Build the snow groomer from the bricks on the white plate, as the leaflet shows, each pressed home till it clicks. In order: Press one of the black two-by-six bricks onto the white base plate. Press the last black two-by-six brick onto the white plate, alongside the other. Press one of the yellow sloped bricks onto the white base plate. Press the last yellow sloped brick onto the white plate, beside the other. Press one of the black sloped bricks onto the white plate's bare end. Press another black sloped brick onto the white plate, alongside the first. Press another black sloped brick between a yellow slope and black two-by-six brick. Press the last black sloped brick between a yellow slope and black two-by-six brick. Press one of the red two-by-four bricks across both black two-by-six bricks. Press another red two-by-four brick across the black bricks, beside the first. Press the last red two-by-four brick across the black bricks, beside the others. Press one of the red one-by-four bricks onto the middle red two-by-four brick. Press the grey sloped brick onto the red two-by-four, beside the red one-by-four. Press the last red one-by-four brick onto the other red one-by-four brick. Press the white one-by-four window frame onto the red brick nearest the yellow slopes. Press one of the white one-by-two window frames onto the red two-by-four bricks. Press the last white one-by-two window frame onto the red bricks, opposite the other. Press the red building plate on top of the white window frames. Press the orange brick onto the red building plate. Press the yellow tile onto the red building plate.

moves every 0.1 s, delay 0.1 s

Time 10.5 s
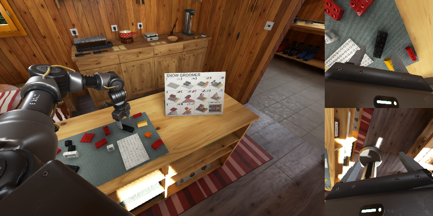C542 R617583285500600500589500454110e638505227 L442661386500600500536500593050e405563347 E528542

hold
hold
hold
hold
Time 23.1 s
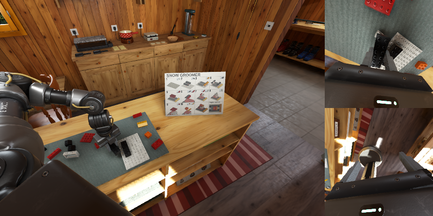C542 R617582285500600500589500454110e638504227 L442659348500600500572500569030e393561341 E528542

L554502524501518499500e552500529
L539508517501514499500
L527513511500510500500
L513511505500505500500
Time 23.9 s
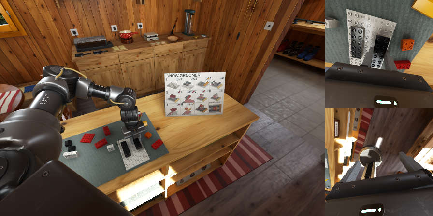C542 R617583285500600500589500454110e638505227 L464664357500600500587500549030e411564350 E528542

hold
hold
hold
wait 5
L499506500
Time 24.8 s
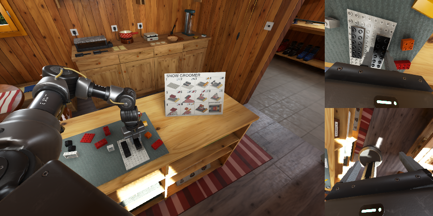C542 R617583285500600500589500454110e638505227 L463664357500600500587500549030e411564350 E528542

L499511499
L499514499
L500512500
L500509500
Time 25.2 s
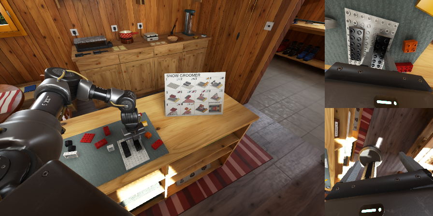C542 R617583285500600500589500454110e638505227 L463668357500600500587500549030e412567350 E528542

L501507500
L500509500
L500511500
L500515500
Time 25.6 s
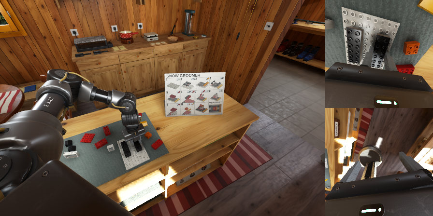C542 R617583285500600500589500454110e638505228 L463670358500600500587500549030e412568351 E528542

L500518500
hold
L500514500
L500508499
L500502500
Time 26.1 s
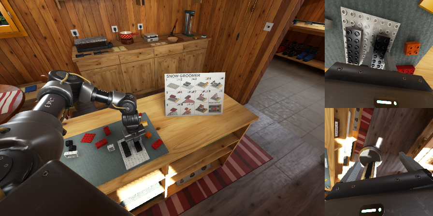C542 R617583285500600500589500454110e638505229 L463671358500600501587500549030e412569352 E528542

L500500500
hold
hold
hold
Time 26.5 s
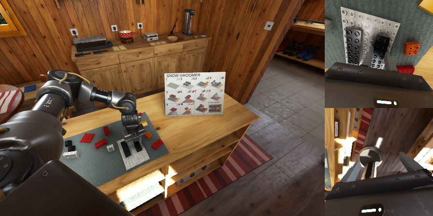C542 R617583285500600500589500454110e638505227 L463670357500600500587500549030e412568350 E528542

hold
L500501499499500500536
hold
hold
L500500500
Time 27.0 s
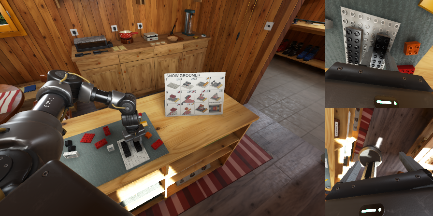C542 R617583285500600500589500454110e638505227 L463671357500600500587500549056e412569350 E528542

hold
hold
L500499500
L500493500
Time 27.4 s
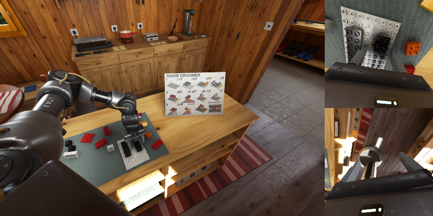C542 R617583285500600500589500454110e638505227 L463670357500600500587500549066e412569350 E528542

L500485500
L501479506
L501477513500501500500
L502483526500502500500e504485503
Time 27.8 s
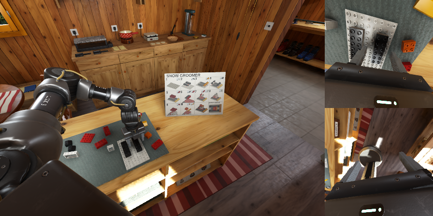C542 R617583285500600500589500454110e638505227 L464664359500600500587500549066e411565350 E528542

L503491538500504500500
L505498552500505500500
L506500561500506500500
L506501561501506500500
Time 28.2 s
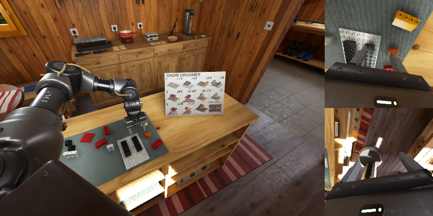C542 R617582285500600500589500454110e638504227 L465661380500600499591500542066e418561353 E528542

L505500554501506500500
L504500540501504500500
L503500528501503500500
L501500515
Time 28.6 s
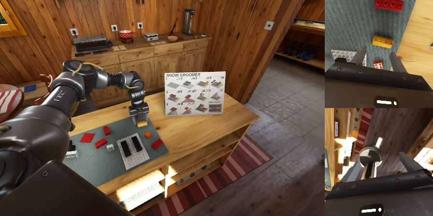C542 R617582285500600500589500454110e638504227 L466661394500600500593500537066e428562356 E528542

L500500507
hold
hold
hold
L501508501500500500507
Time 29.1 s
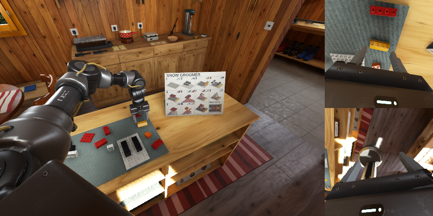C542 R617582285500600500589500454110e638504227 L466661396500600500593500537066e429562356 E528542

L501516502500499500500
L501520501
L501519501
L500516500
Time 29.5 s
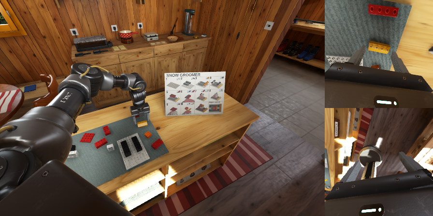C542 R617582285500600500589500454110e638504227 L467666396500600500593500538073e432567356 E528542

L500513500
L500508500
L501504500
hold
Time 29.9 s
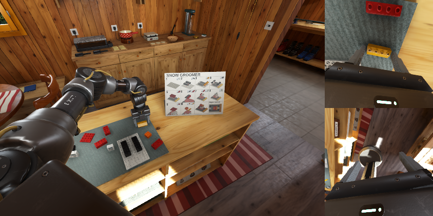C542 R617582285500600500589500454110e638504227 L467671396500600500593500538073e433569356 E528542

L500501500
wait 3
L500499500500500500479
hold
hold
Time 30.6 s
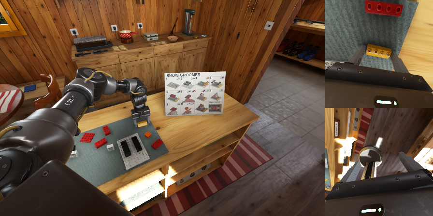C542 R617582285500600500589500454110e638504227 L467671396500600500593500538073e433569356 E528542

L500500499
hold
hold
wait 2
L501492492
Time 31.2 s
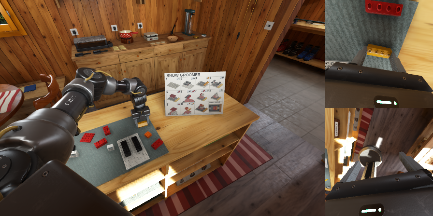C542 R617582285500600500589500454110e638504227 L467671396500600500593500538062e433569356 E528542

L502484481500499500500e484485499
L504476465500498500500
L506475451499497500500
L508482437499496500500
